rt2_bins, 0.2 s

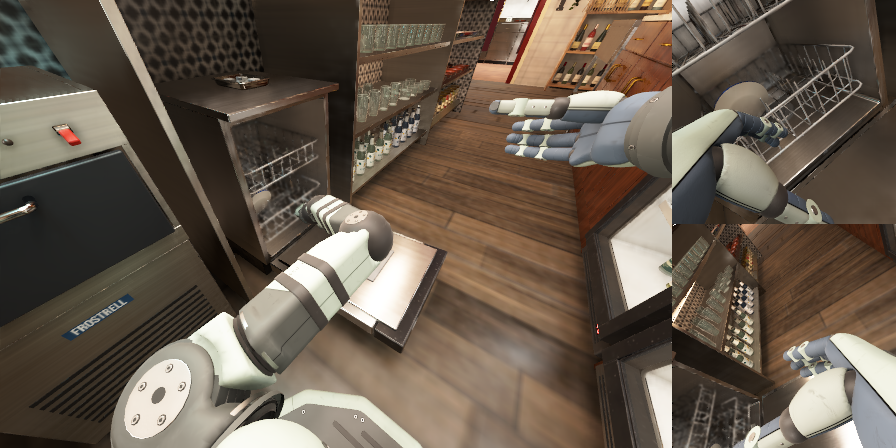R 461 46 796, 23 95 -18, 86 -29 -42, 81, tips 13 -10 103, 18 89 104, 3 90 105, -11 90 102. L 580 495 335, 39 5 -92, -15 -98 -11, 80, tips 12 7 104, 20 -85 106, 5 -86 105, -9 -34 55. Camera 121 50 881, 60 44 -67, 59 -81 0

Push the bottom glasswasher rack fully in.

1 128 128 128 128 128 128 0 128 128 128 128 128 128 128 128 128 128 128 128 128 128 128 128 128 128 4 128 128 128 128 128 128 128 128 128 128 128 128
